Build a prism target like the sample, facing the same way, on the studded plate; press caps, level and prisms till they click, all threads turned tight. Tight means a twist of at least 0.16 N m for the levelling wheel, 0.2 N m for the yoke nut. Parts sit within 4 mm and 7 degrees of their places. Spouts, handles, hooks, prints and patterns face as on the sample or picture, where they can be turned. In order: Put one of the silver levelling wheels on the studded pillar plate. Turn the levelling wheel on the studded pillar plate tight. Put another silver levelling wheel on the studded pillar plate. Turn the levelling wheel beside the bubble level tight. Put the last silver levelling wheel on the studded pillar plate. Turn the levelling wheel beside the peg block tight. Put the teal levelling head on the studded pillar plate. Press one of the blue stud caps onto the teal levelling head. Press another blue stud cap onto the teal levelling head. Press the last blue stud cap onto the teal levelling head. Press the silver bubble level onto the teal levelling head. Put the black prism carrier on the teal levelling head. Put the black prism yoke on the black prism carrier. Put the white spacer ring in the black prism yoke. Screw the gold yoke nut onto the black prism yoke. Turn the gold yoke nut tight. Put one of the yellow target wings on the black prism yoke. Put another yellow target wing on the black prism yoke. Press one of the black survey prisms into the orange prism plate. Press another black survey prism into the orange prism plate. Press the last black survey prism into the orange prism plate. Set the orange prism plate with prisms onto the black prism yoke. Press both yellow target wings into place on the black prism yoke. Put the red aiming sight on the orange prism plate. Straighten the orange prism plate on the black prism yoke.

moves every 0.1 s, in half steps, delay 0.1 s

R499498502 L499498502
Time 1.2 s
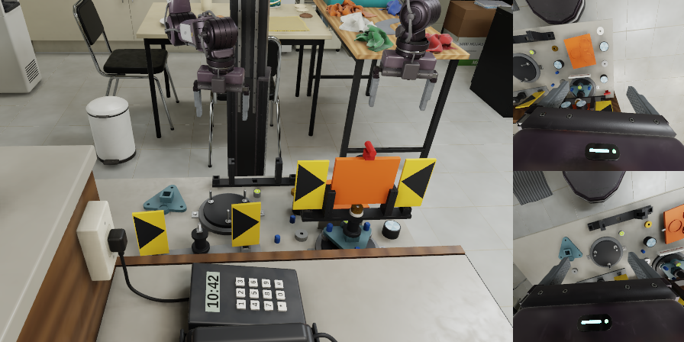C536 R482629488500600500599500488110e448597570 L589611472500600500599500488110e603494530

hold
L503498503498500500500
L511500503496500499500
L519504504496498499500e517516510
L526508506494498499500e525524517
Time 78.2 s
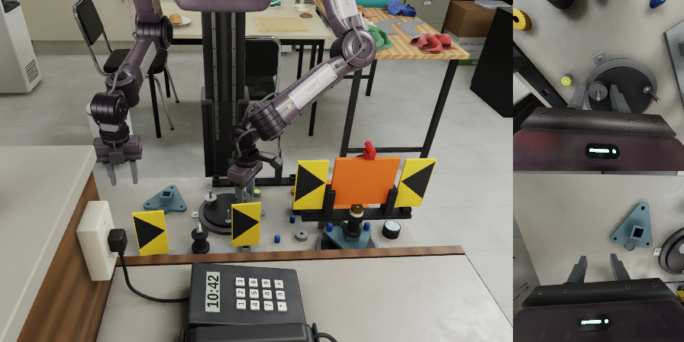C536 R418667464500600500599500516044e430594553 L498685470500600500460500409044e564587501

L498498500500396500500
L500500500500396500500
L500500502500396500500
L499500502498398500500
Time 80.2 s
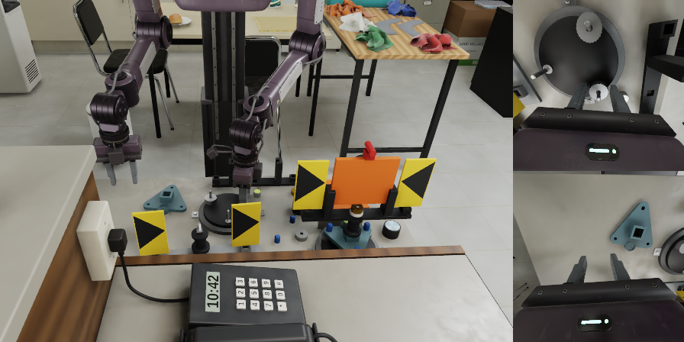C536 R418667464500600500599500516044e430594552 L498685470500600500515500599044e542599542

L500498502500500500460
L500498502498500500460
hold
hold
L500500500500500500468
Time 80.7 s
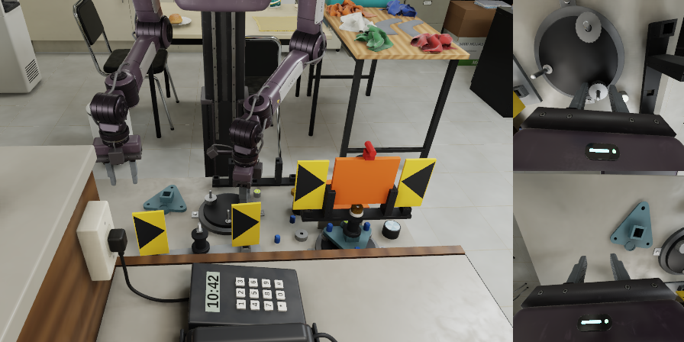C536 R418667464500600500599500516044e430594552 L498685470500600500516500599032e542598543

hold
hold
L500500502500514500500
L500500502500538500500
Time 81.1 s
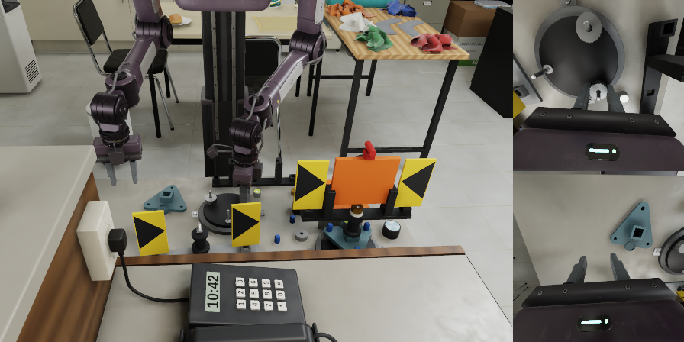C536 R418667465500600500599500516044e430594552 L498685470500600500516500599029e542598543

L500500502500564500500
L500500500500590500500e531500474
L500500500500602500500
L500500500500606500500
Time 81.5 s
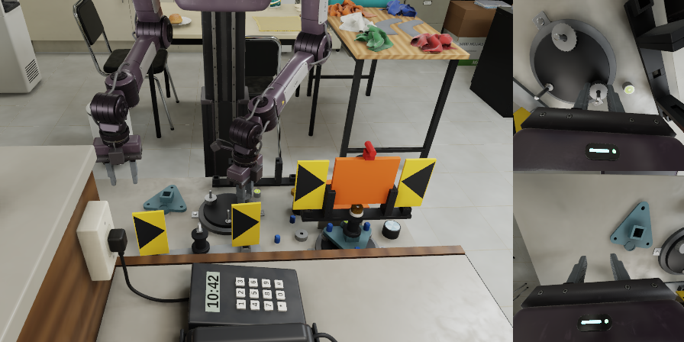C536 R418667464500600500599500516044e430594552 L498685470500600500560500580029e547598540

L500500500500608500500
L500500500500608500500e528496454
L500500500500606500500
L500500500500606500500
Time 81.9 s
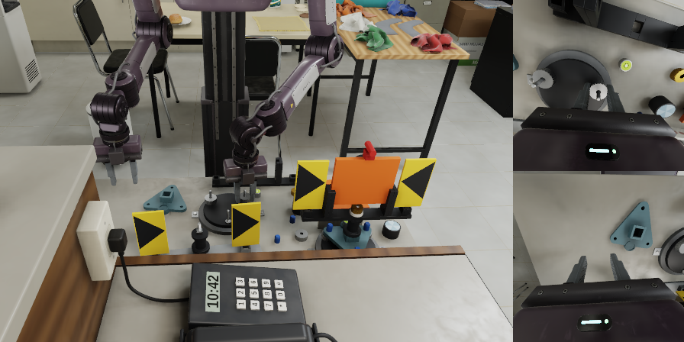C536 R418667464500600500599500516044e430594552 L498685470500600500599500511029e553598532

L500500500500608500500
L500500500500608500500
L500500500500606500500e521480433
L500500500500606500500
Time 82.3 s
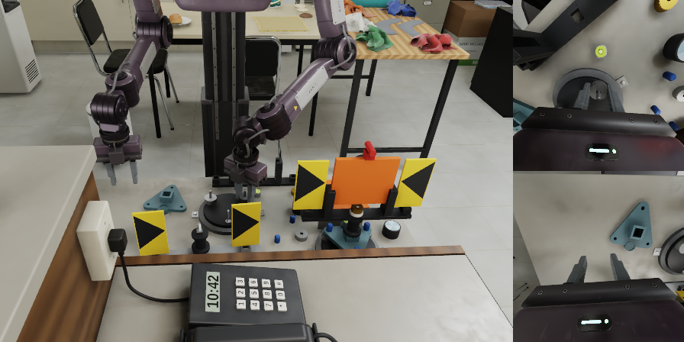C536 R418667464500600500599500516044e430594552 L498685470500600500575500434029e559595520

L500500500500608500500
L500500500500608500500
L500500500500606500500
L500500500500606500500
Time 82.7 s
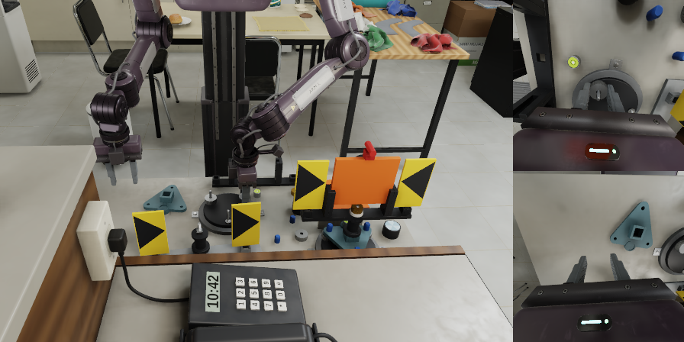C536 R418667464500600500599500516044e430594552 L498685470500600500502500400029e563590507

L500500500500606500500
L500500500500606500500
L500500500500606500500
L500500500500608500500
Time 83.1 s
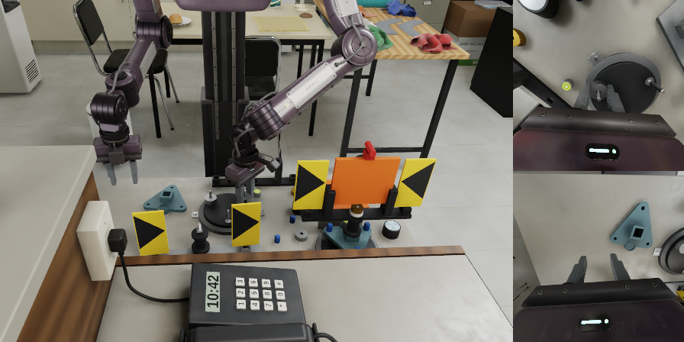C536 R418667464500600500599500516044e430594553 L498685470500600500436500423029e564584495

L500500500500606500500
L500500500500606500500
L500500500500606500500
L500500500500606500500
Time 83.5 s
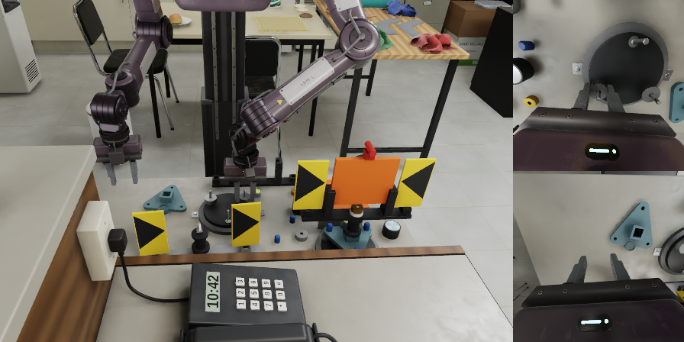C536 R418667464500600500599500516044e430594553 L498685470500600500400500506029e562578486

L500500500500608500500
L500500500500608500500
L500500500500606500500
L500500500500606500500
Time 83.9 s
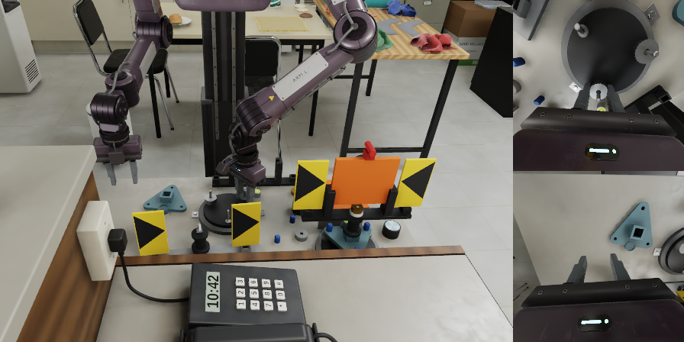C536 R418667464500600500599500516044e430594553 L498685470500600500437500578029e558571477

L500500500500608502500
L500500500500608500500e473472474
L500500500500606500500
L500500500500606500500e468472477
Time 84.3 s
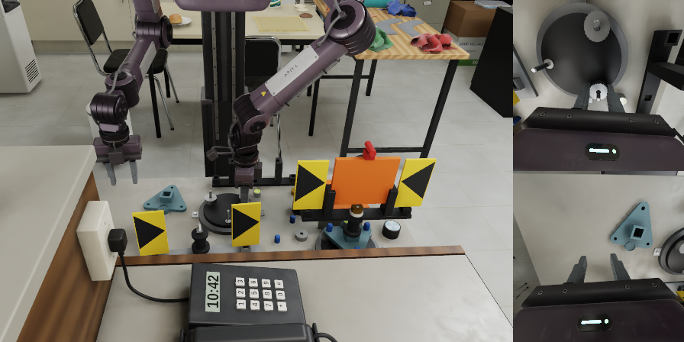C536 R418667464500600500599500516044e430594553 L498685470500600500505500600029e553564470

L500500500500582500500
L500500500500538500500
hold
hold
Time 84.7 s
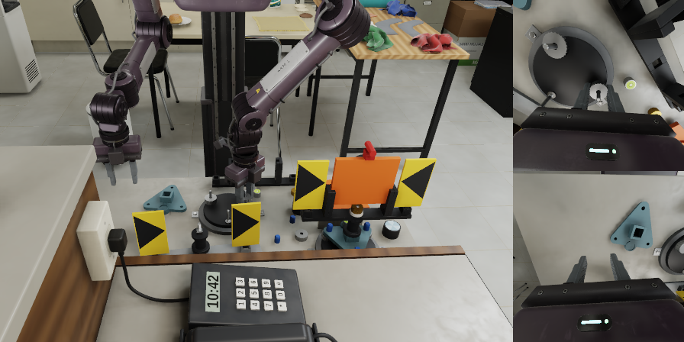C536 R418667464500600500599500516044e430594553 L498685470500600500567500574029e548559467

L500500500500498500514
hold
hold
hold
hold
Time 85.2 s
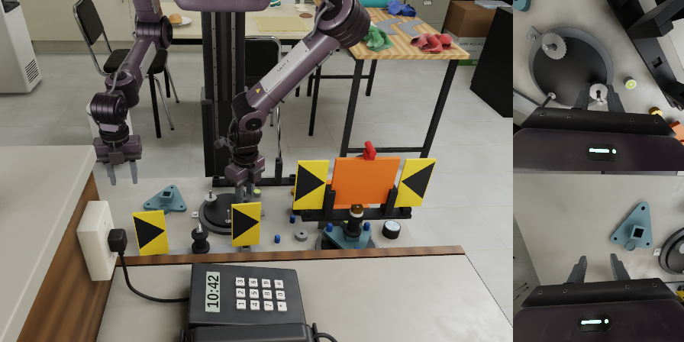C536 R418667464500600500599500516044e430594553 L498685470500600500567500574031e547559466

hold
L497498505500496500500
L497498505500476500500
L499498504500450500500
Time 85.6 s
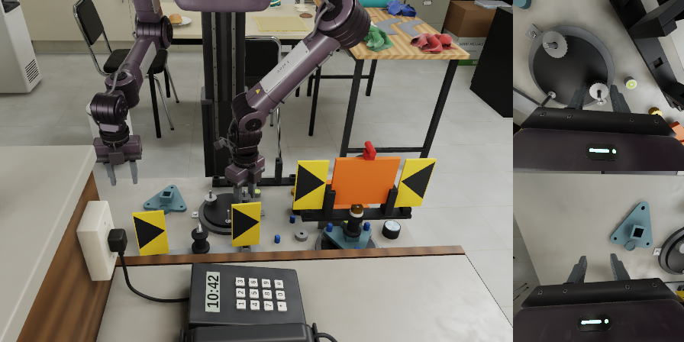C536 R418667464500600500599500516044e430594553 L498685470500600500564500577043e547559467

L500500502500424500500
L502500501500404500500
L502500500498398500500
L500500502498396500500
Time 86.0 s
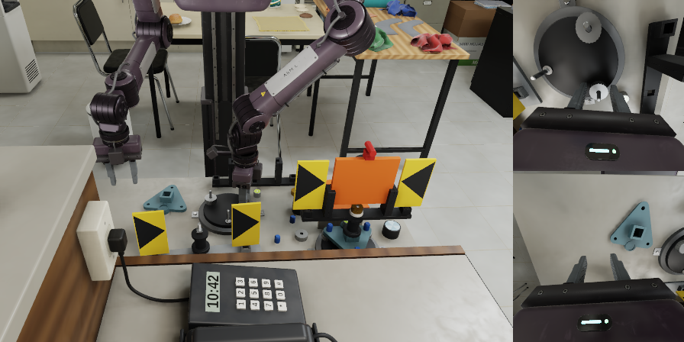C536 R418667464500600500599500516044e430594553 L498685470500600500507500600043e553564471

L500500502500396500500
L500498502500396500500
L500498502500396500500
L500500502500398500500
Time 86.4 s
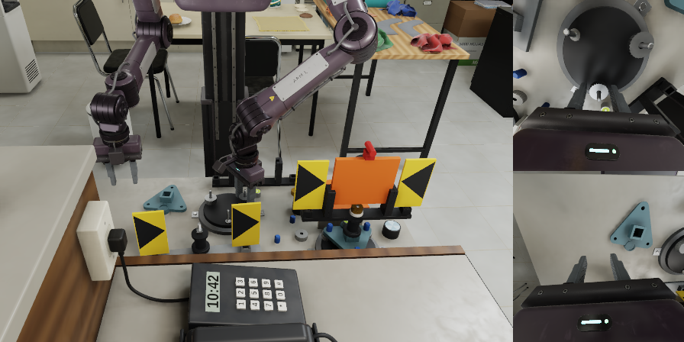C536 R418667464500600500599500516044e430594553 L498685470500600500433500574043e559572478

L500500502500398500500
L500500502498396500500
L500500502498396499500
L499498502500396500500
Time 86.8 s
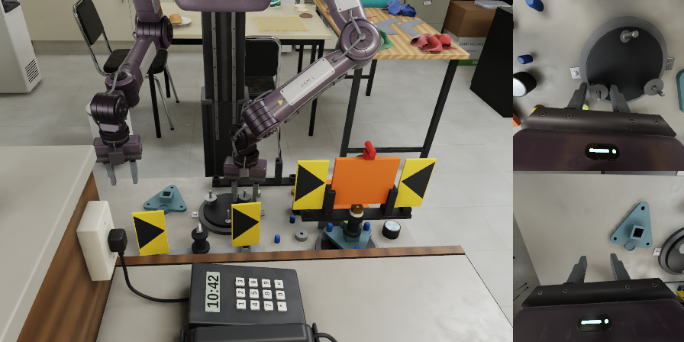C536 R418667464500600500599500516044e430594553 L498685470500600500401500513043e563579487

L500500500500396500500
L500500500500396500500
L500498502500396500500
L500498502500398500500
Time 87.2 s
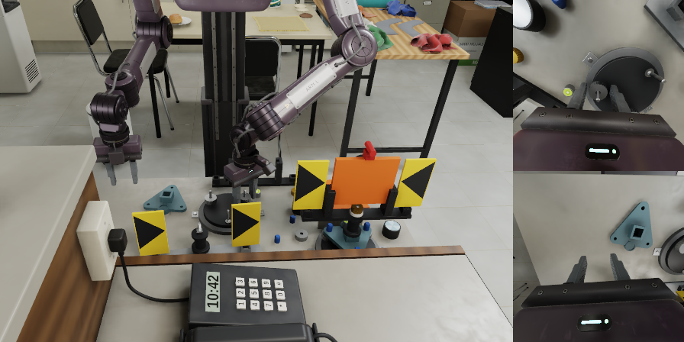C536 R418667464500600500599500516044e430594553 L498685470500600500429500429043e564585497

L499500502500398500500
L499500502500398498500
L499500502500396498500
L500500502498396500500
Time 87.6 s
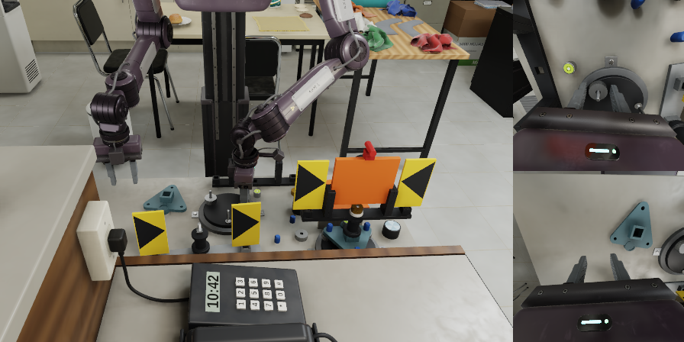C536 R419667464500600500599500516044e430594553 L498685470500600501501501400043e562591508

L500498502498398500500
L500498500500398500500
L500498500500396500500
L500500502500396498500
